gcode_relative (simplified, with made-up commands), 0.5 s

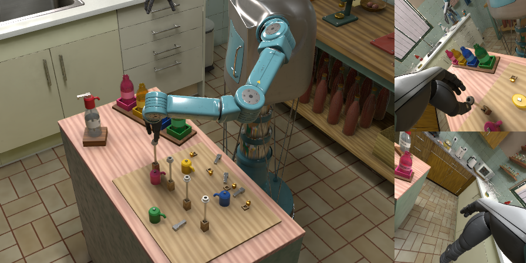R 357 -426 1124, 0 0 -100, 100 0 0, 96, tips 15 -12 123, 21 106 124, 4 106 125. L 498 364 1055, 0 0 -100, -17 98 0, 30, tips 15 -25 125, 24 -69 126, 6 -69 125. Base. Camera 609 1622 2098, -16 -76 -63, -98 20 0

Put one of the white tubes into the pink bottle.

T2 G91 G1 X-0.3 Y-0.2 Z-22.6 A0.0 B0.0 C0.0 S15.0
T2 M100 (thumb) 0.0 -8.5 0.0
T2 M100 (index) 0.1 8.5 0.1
T2 M100 (middle) 0.0 5.3 0.0
